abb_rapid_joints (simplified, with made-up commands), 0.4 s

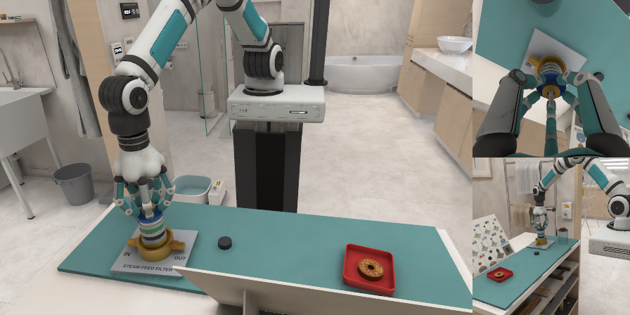R joints 17 39 88 0 53 -86, 634 -179 154, 0 0 -100, 37 93 0, 41, tips 0 -29 146, 27 -9 147, 17 24 147, -17 23 147, -27 -9 146. Torso joints 753. Base. Camera 1131 152 553, -86 -21 -46, -22 98 -4
MoveAbsJ [17.4,39.2,87.8,0.2,52.9,-85.6], v10, fine, tool0;
g_MoveTo 41.4;
Set_thumb [0.0,-28.7,146.4];
Set_index [27.2,-8.9,146.5];
Set_middle [16.8,23.8,147.0];
Set_ring [-16.7,23.0,146.8];
Set_little [-27.3,-8.9,146.4];
Set_torso [753.1];
Set_base [0.0,0.0,0.0];

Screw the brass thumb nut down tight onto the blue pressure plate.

MoveAbsJ [17.4,39.3,87.6,0.0,53.2,-133.0], v10, fine, tool0;
g_MoveTo 41.7;
Set_thumb [0.0,-28.9,146.5];
Set_index [27.2,-9.1,146.8];
Set_middle [16.7,23.7,147.0];
Set_ring [-16.8,22.5,146.6];
Set_little [-27.6,-8.9,146.5];
